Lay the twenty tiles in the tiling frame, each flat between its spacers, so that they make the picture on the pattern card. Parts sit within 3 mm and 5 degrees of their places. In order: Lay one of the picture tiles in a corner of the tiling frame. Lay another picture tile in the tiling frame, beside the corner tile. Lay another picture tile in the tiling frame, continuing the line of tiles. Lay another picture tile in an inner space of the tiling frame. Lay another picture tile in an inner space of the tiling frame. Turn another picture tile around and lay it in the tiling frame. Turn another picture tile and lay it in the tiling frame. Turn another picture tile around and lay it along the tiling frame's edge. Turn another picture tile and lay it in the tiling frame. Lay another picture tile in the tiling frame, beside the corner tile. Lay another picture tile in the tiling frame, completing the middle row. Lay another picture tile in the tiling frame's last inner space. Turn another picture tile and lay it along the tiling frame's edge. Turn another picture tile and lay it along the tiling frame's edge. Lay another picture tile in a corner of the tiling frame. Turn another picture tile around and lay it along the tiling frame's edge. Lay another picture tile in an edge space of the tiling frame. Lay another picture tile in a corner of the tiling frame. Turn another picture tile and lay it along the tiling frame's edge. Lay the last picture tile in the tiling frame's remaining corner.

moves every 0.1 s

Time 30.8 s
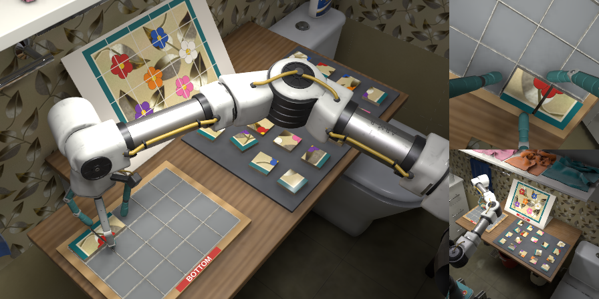C548 R439710384500600500435500424070t500459699i536521699m464520700e530637405

R502486500
R505481504
R510480511
R520482525e518489522
R530485538e528491534
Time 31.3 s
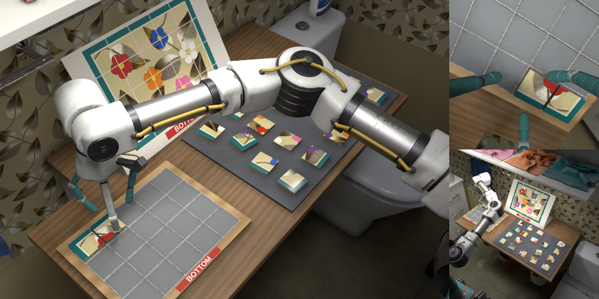C548 R444703390500600501435500424070t500459699i536521699m464520700e533634408

R540490552e538494544
R546493560e545496547
R549496564
R550497565
R549498564500499499500e550503537
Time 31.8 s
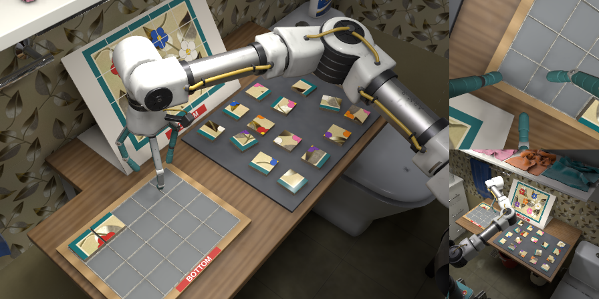C548 R464701417499600500435500424070t500459699i536521699m464520700e553632429

R549499564
R549499564
R550499565
R550499565e547506522
R550500565e545505518
